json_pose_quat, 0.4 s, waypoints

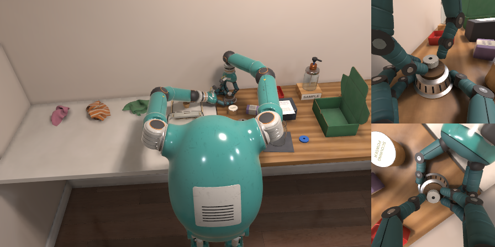R 647 -137 57, -1 -1 -100, 67 74 -1, 28, tips 0 -23 145, 12 22 146, -12 22 146. L 644 -130 19, 24 -92 -31, -97 -21 -14, 79, tips 0 41 146, 12 -69 147, -12 -40 147. Base. Camera -953 37 1216, 76 5 -65, 0 -100 -8
{"right": {"position": [0.647, -0.137, 0.057], "rotation": [0.001, -0.361, -0.933, 0.006], "gripper": 0.028, "thumb": [0.000, -0.023, 0.145], "index": [0.012, 0.022, 0.146], "middle": [-0.012, 0.022, 0.146]}, "left": {"position": [0.644, -0.130, 0.019], "rotation": [0.323, 0.605, -0.539, 0.489], "gripper": 0.079, "thumb": [0.000, 0.041, 0.146], "index": [0.012, -0.069, 0.147], "middle": [-0.012, -0.040, 0.147]}, "base": [0.000, 0.000, 0.000]}

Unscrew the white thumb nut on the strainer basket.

{"right": {"position": [0.646, -0.136, 0.057], "rotation": [0.001, -0.731, -0.682, 0.004]}, "left": {"position": [0.644, -0.130, 0.012], "rotation": [0.320, 0.605, -0.543, 0.487], "gripper": 0.063, "thumb": [0.000, 0.031, 0.145], "middle": [-0.012, -0.020, 0.144]}}
